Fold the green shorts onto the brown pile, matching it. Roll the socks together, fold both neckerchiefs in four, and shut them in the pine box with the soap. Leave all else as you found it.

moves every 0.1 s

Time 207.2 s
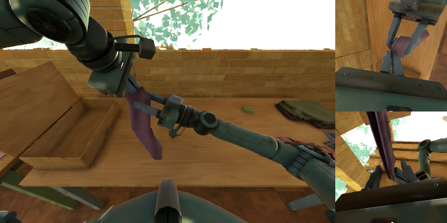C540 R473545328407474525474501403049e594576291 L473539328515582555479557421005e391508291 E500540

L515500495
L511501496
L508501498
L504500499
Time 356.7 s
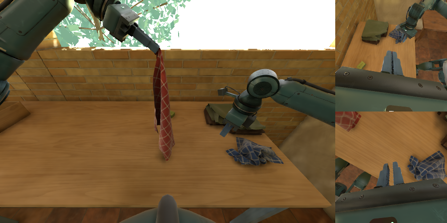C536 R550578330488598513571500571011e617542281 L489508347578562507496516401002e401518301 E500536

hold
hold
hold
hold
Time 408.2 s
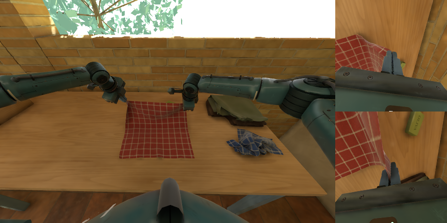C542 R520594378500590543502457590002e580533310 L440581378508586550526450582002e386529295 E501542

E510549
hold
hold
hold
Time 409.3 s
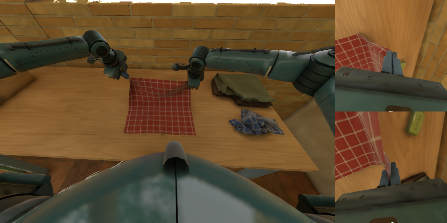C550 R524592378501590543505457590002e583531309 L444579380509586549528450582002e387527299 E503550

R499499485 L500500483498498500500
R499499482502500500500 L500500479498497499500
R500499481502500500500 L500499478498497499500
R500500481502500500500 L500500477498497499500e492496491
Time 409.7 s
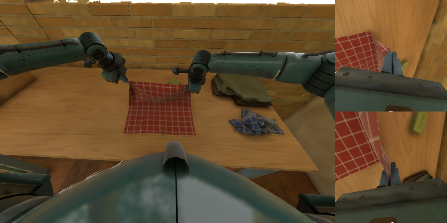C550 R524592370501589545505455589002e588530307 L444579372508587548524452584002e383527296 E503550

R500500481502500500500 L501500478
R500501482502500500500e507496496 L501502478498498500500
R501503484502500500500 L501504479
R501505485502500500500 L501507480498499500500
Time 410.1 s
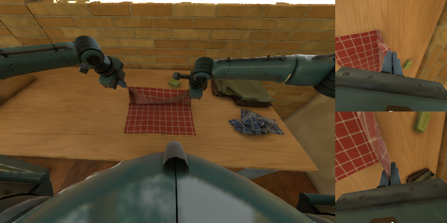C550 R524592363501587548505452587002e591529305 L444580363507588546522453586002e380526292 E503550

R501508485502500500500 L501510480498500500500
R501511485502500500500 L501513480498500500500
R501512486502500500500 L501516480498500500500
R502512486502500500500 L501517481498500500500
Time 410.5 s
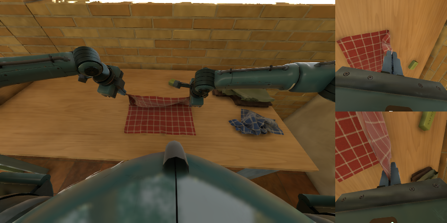C550 R525596357501586551505449586002e594531304 L445585354507590544522456587002e378528289 E503550

R502513486503500499500 L501517482498500500500
R501513486503500499500 L502516482498500500500
R501512486502500500500 L502516482
R501511486502500500500 L501516482498500500500e498502497
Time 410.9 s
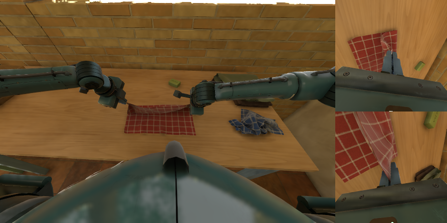C550 R525602351501584555505445584002e595535303 L445592346507591542522458588002e376531287 E503550

R501512486503500500500 L501516483498500500500
R501512487503499500500 L501515484498500500500
R501512486503500500500 L501517483498500500500
R501512487503500500500 L501517483498500500500
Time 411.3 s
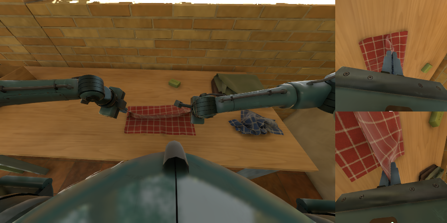C550 R526607345501581559505441581002e596539302 L446600339507592539522460589002e375533286 E503550

R500512487503500500500e499508500 L501517484498500500500
R501512487503500499500e500508500 L501518485498500500500
R501512487502500499500e500508500 L501518485498500500500
R501512487502500500500e500509499 L501518484498500500500
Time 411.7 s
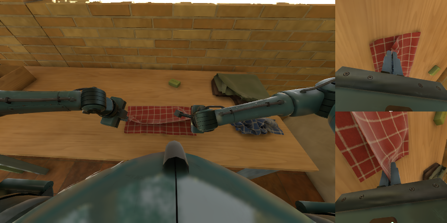C550 R526612339502579562504438578002e596542302 L446607332507593537522462590002e375536286 E503550

R501511487 L501518485498500501500
R501511488501500500500 L501516487
R501509491501500500500 L501514489498500500500
R501507493501500500500 L500511492
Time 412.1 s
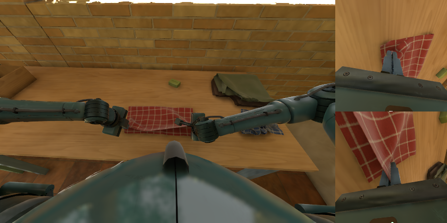C550 R527617334502577564504436577002e596546302 L447614326507594535522465591002e375539286 E503550

R500505495501500500500 L500508494
hold
R500501499
L500500500
hold
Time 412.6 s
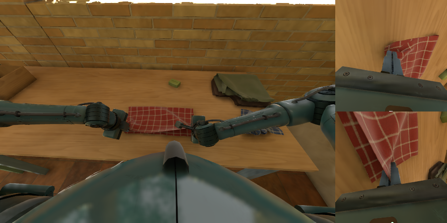C550 R527618333502577564504436576002e596548301 L447616325507594534522465591002e375540285 E503550

hold
R500501498 L499505499
R500502497 L499510497
R500502497 L499508498
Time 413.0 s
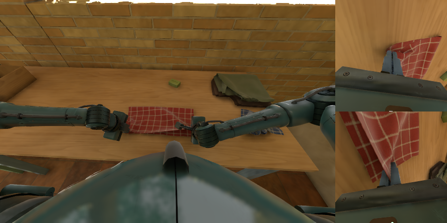C550 R527618332502577564504436577002e596548301 L447618324507594534522465591002e375541285 E503550

L500503499
hold
hold
R500499503500500500507 L501500502500500500510
R500498505500500500518 L501499504500500500518e504496505
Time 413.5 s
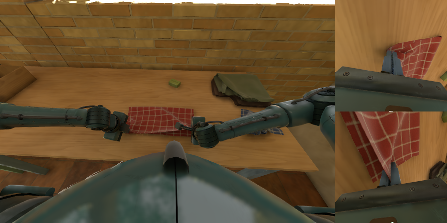C550 R527618332502577564504436577004e596548301 L447619324507594534522465591005e375541286 E503550

R500496506 L502498507
R501496505500500500518 L502497508499500500516
R501497503 L501497506
R502497499500500500504 L498497504500500500504
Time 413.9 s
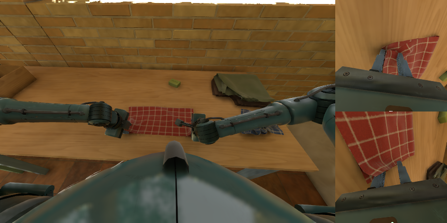C550 R527616335502576565504435576030e596547301 L447618327507594533522466591030e376540287 E503550

R507497493 L492497500
R512497486 L486496498
R515497483e514494491 L483496496
R515498484499500500504e515494490 L482497497500501500504
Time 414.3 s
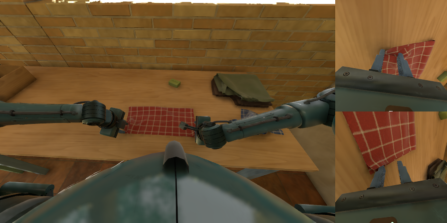C550 R532615330502576565504435576032e601545298 L442616327507594534522465591032e373539282 E503550

R513497490497498499500 L485496498499503501500
R510496495494497498500 L489494499499505503500
R507493498492495497500 L492492500499507504500
R506491500491494496505 L492491500498508504504
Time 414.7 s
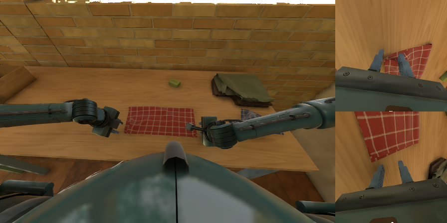C550 R536613327501581559499441581036e606541295 L437614326506594532529467590036e370537277 E503550

R507488501490494496500 L493488500498509504500
R506485503490494497500 L494486500498509505500
R505483505490494497500 L495485500498509505500
R504481507490494497504 L496484500498508504504
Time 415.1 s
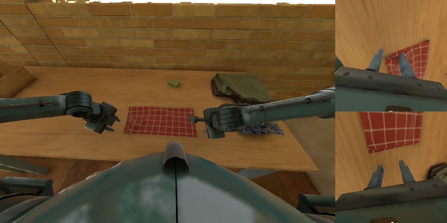C550 R539607328500589546488454588041e608532293 L434608326504596529543473586040e369535275 E503550

R504481508491495497500 L497484500498507504500
R503483508492496497500 L498485499498507504500
R502486508494497498500 L499488500499505503500
R501490507496498498500 L499492500500503501500
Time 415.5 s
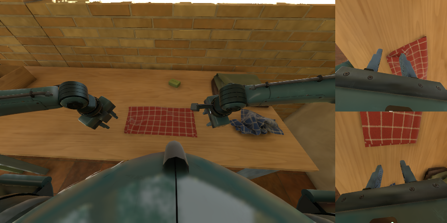C550 R540600331502593536480465592045e608525292 L433601326501596526553477582044e369533275 E503550

R500495504 L500496500500502501500
R500498501500499500500
R500500500
hold
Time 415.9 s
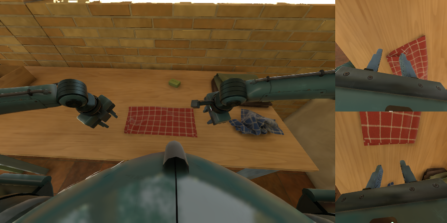C550 R540598332502594534479467592045e608524292 L433600326501597526555478581044e369532275 E503550

hold
R500501503499498500500 L505500500499502500500
R500500506498495499500 L511500499499504501500e505495511
R500500511497491499500 L519500499499506502500e509494519
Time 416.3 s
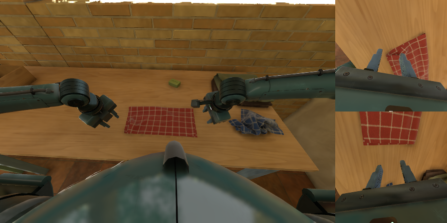C550 R540598333501594533475468592045e608524292 L435601325501597525557479579044e370532277 E503550

R500500514496488499500 L526499498499508502500e514494525
R500501517495486499500e496495503 L532500498498511503500
R500501518494484499500 L536500498498512503500
R499501518494483498500 L538500497498513503500
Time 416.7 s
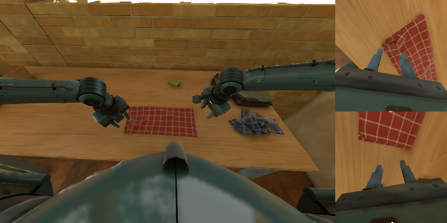C550 R540598340497597526457475587045e606523294 L448600325501597523569483570044e378529290 E503550

R499501516494483498500 L538500497498513503500
R498501515494483499500 L538500497499512503500
R498501514494483499500 L538499497499512503500
R499501514494483498500 L539500497498513503500e539495528
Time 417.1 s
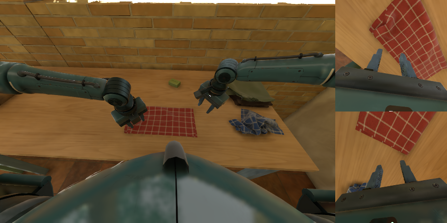C550 R539599347494599515435484575045e602524297 L465600323500598521582488557044e392528304 E503550

R499501513495483498500 L540500498498513503500
R498502511495483498500 L539500498498512503500
R498502510494483498500 L539500497498512503500
R498501510494483498500 L540500497498513503500
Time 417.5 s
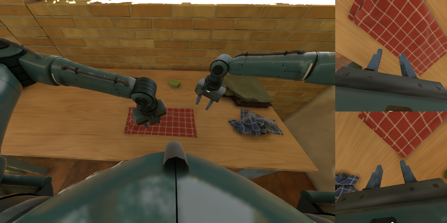C550 R538600352494600505418492557045e597526302 L482601322498598518591494541044e410528314 E503550

R498502508494483499500 L540500497498513503500e542497513
R497502507495484499500e487504508 L540501497499512503500
R496503506496485500500e487502508 L540502498499512502500
R495507507497486501500 L541506498498512502500
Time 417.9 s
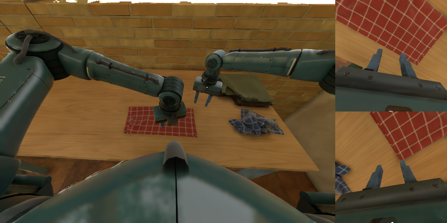C550 R537600355495600496407497536045e591527305 L499601321497599516597499523044e428527319 E503550

R494513506498487501500 L541511499498511502500
R493515505498487501500 L542515500499511502500
R492517504498488502500 L542517499499511502500
R491517504498489502500 L538517499499510502500
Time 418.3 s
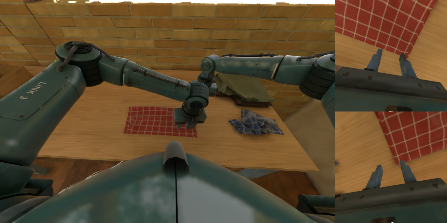C550 R534607357494599491402496518045e586533308 L517607321496599513600503506044e447533320 E503550

R493515503498491501500 L533516500499509501500
R494512502499493501500 L525513500499507500500
R496508501500495501500 L517509500500504500500
R498504500500497500500 L509504501500502500500
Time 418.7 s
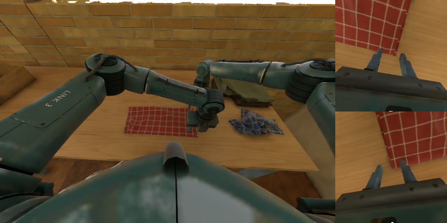C550 R531612358494599488400495507045e582537310 L528612321495599513600505496044e459538318 E503550

hold
hold
hold
R500505501 L500505500
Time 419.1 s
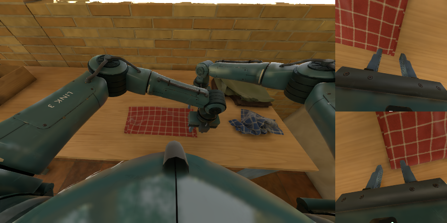C550 R531613358494599488400495506045e582537310 L529613321496599512600505495044e459538318 E503550

R499510502 L499509500
R498512502 L499512500
R498512501 L500512500
R498512501 L500512500e503503499
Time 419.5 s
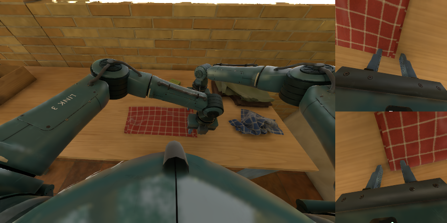C550 R530617358494599488400495506045e580540310 L529617321496599512600505495044e460541317 E503550

R498511502 L500510500
Re497502501 L500506500
R500502500
hold
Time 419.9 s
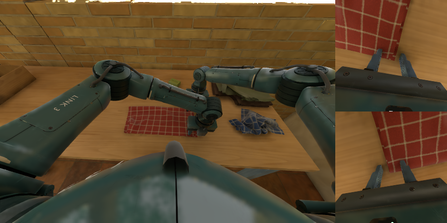C550 R530619359494599488400495506045e579540311 L529620321496599512600505495044e460541317 E503550

hold
R500501500 L500502500
R500503500 L500503500
L500502500
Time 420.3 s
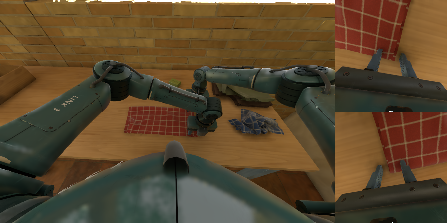C550 R530620359494599488400495506045e579541311 L529620321496599512600505495044e460541317 E503550

hold
hold
R498502500500500501494 L498501500500500500495
R496502500500500501487 L497501500500500500488
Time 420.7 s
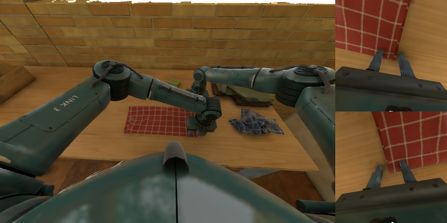C550 R530620359494599489400495506039e579541311 L529620321496599512600505495035e460541317 E503550

R495502500 L496501501
R493502500500500500491 L495501501500500501493
R493502500 L495501501
R495502500499499501494 L496500501500500500494
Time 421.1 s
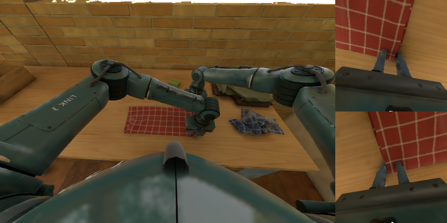C550 R528620359495599489400495506022e578541311 L527620321495599512600505495021e459541318 E503550

R496502500 L496501501
R497502500500500500493 L496501500500500500493
R495502500 L496501500
R496502500500500500493 L496501500500500500494
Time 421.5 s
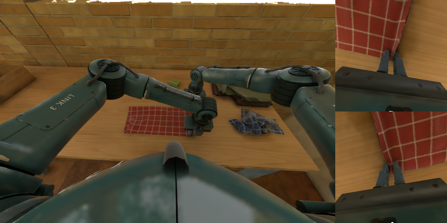C550 R526620359494599489400495506010e577541312 L525620321495599512600505496009e457541318 E503550

R496502501500500500493 L496501501500500500494
R497502500 L497501500
R498502500 L498501500500500500495
hold
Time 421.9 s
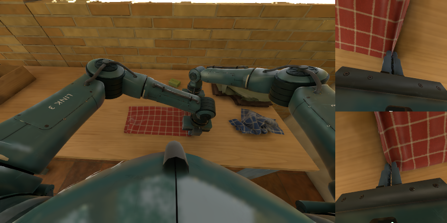C550 R525620359494599489400495506005e576541312 L524620322496599513600505496002e456541318 E503550

hold
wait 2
R500499500 L499498500
R499496500 L499494500
R498491500e499492501 L498490500
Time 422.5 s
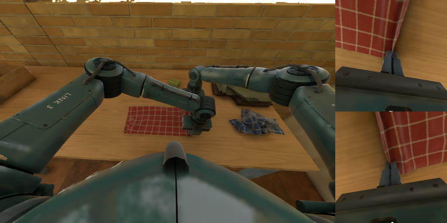C550 R524618359494599488400495506003e576541312 L524618321496599513600505496002e455540318 E503550

R497486500500500500495e499489501 L497487500
R495485500 L496485500
R494486500 L495486500
R493486501 L494486501
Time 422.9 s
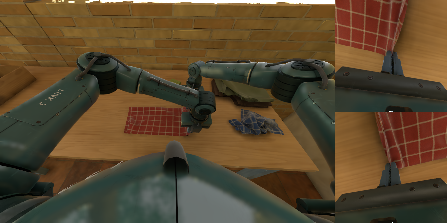C550 R522613359494599488400495506002e575538312 L522613321496599513600505496002e453537319 E503550

R493487501500500499500 L492486501500500499500
R491487501 L491487501
R490487501 L490488500
R492490500 L492490500
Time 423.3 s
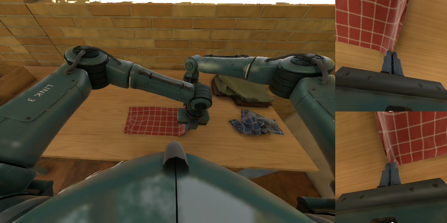C550 R519607359495599488400496506002e573535313 L518607322497599513600504496002e448534320 E503550

R495494500 L495494500
R497497500 L497498500
hold
R500500500500500499500
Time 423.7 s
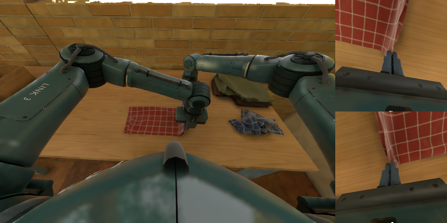C550 R518606359495599488400496506002e572535313 L517606322497599513600504495002e446533320 E503550

hold
R499500500 L500499500500500499500
R497497501 L497496500
R493493501 L493493500e493491500
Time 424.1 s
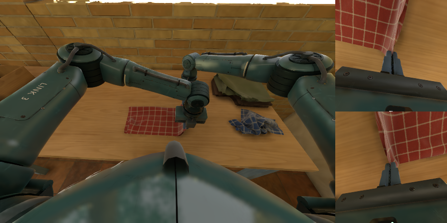C550 R517605359496599488400497506002e571534313 L516605322497599513600503496002e445532320 E503550

R487487501e490493502 L487488500
R483484501e486491503 L483484501
R481482502500500499500e482489503 L481482501499500499500
R481484502 L481484501
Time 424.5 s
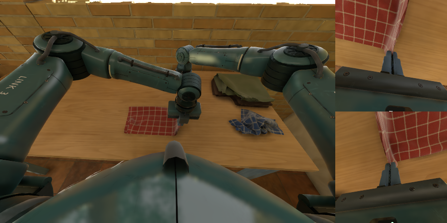C550 R509598360497599488400497506002e565531314 L509599322498599512600502496002e438527320 E503550

R480484502500500499500 L481484501
R480484501 L480484501500501499500
R479484502 L480484501
R479485502500500499500 L480485501
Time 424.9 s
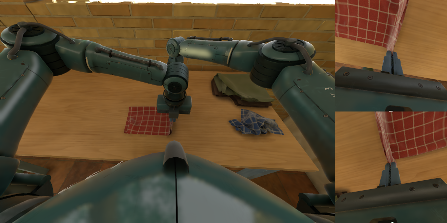C550 R501592360498599488400498506002e557529315 L500592323500599513600501495002e428523319 E503550

R479486502 L480486501
R479487502501500499500 L480487501499500499500
R483490502 L484490501
R488493501 L489493500
